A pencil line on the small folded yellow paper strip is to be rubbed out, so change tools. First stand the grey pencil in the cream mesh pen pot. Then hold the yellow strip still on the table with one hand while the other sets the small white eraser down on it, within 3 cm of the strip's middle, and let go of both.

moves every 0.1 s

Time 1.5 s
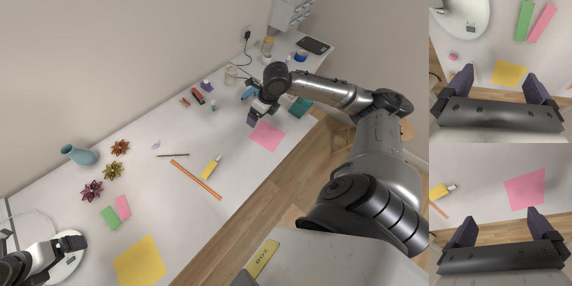C563 R541621341500600500573500568094e620587323 L392627225500600500573500568094e387592145

hold
B500496506
B500487521
B500476539
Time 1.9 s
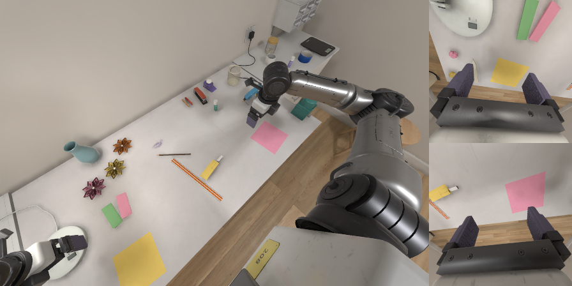C563 R541621341500600500573500568094e621587321 L392627225500600500573500568094e385592146

B499468553
B498465558
B497468553
B497477538
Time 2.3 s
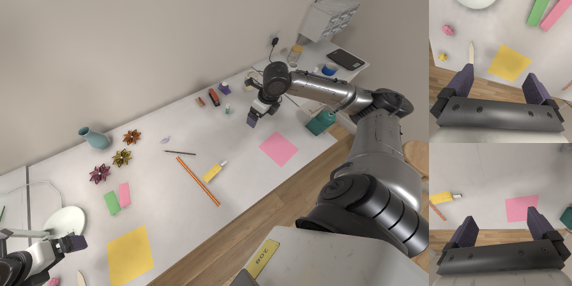C563 R541621342500600500573500568094e620587320 L392627225500600500573500568094e385592146

B498489518
hold
hold
hold
